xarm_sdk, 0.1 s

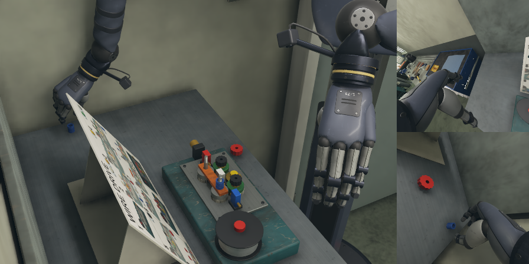R 115 -755 933, -13 -39 -91, 94 -33 0, 20, tips 15 22 124, 15 71 126, 6 44 74, -10 40 66, -21 39 60. L 503 -78 1239, 0 0 -100, -100 0 0, 96, tips 15 12 123, 21 -106 124, 4 -106 125, -13 -107 122, -28 -104 102. Camera 1074 -126 1739, -76 -20 -62, -26 97 0
right.set_servo_cartesian([115.5, -754.6, 933.0, 179.8, 24.1, 70.6])
right.set_gripper_position(176)
right.move_thumb(15.0, 22.3, 124.4)
right.move_index(15.5, 70.9, 125.5)
right.move_middle(6.2, 43.6, 74.3)
right.move_ring(-9.9, 40.3, 66.1)
right.move_little(-21.0, 38.9, 59.6)
left.set_servo_cartesian([502.7, -77.8, 1238.9, 180.0, 0.0, -90.0])
left.set_gripper_position(850)
left.move_thumb(15.0, 12.0, 123.1)
left.move_index(21.1, -105.6, 124.2)
left.move_middle(4.0, -106.2, 125.3)
left.move_ring(-12.6, -106.9, 121.5)
left.move_little(-28.2, -104.4, 102.2)

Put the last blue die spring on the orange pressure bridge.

right.set_servo_cartesian([115.7, -754.1, 929.7, 179.9, 24.1, 70.7])
right.set_gripper_position(177)
right.move_thumb(15.1, 22.2, 124.4)
right.move_index(15.4, 70.4, 125.5)
right.move_middle(6.6, 43.6, 74.4)
right.move_ring(-10.0, 40.3, 66.6)
right.move_little(-21.1, 39.0, 59.1)
left.set_servo_cartesian([502.6, -77.9, 1238.6, 180.0, 0.0, -90.0])
